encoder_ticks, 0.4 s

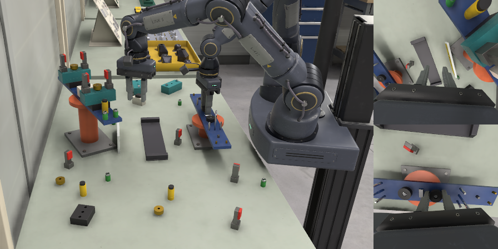R joints -77 55 -53 117 39 42 157, 336 -1 948, 0 0 -100, 42 -91 0, 31. L joints -1 43 18 77 -34 71 -70, 552 141 1032, 0 0 -100, 99 -15 0, 33. Torso joints 577. Base. Camera 305 1297 1536, 7 -89 -45, -99 -10 4
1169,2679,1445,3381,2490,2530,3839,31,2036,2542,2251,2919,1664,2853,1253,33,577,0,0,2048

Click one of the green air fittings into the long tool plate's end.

1170,2681,1446,3379,2485,2536,3837,46,2036,2542,2251,2919,1664,2853,1253,33,577,0,0,2048
